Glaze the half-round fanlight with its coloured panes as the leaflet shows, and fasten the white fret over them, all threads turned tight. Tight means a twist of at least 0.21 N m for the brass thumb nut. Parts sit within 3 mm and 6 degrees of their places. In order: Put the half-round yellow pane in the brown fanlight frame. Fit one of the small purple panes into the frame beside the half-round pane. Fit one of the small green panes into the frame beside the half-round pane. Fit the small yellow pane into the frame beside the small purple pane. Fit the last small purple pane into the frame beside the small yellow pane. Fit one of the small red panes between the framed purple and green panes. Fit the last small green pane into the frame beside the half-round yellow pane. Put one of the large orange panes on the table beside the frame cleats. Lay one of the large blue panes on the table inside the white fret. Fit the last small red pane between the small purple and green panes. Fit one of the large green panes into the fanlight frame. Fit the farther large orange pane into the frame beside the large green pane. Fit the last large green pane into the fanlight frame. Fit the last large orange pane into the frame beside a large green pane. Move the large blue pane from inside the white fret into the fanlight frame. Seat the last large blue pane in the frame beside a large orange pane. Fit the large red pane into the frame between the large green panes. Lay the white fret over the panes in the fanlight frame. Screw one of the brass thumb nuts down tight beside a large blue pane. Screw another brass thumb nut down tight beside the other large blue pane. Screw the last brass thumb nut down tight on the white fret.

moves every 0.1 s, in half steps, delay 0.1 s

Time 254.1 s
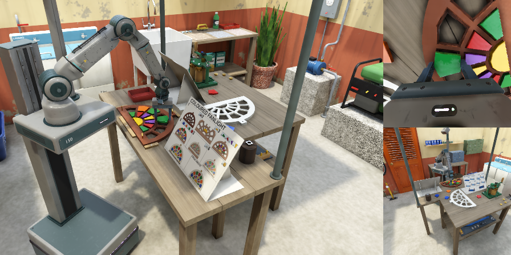C532 R466704606500600500400500493066e428570580

R500512500
R500512500
R500510500
R500508500
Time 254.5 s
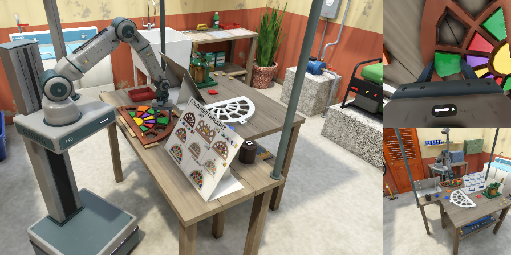C532 R466707606500600500400500493066e429572581

R500508500
R499506498502500499510
R500502500502500499505
R499500498
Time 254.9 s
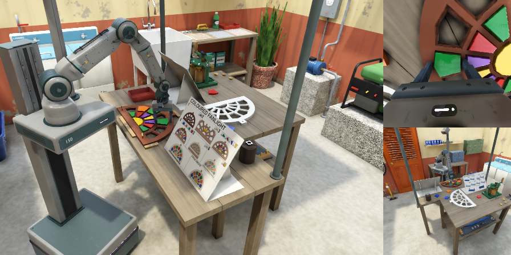C532 R466708606500600501400500493076e430572580

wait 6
R499502498
hold
hold
R500482500
R504460499499498498500
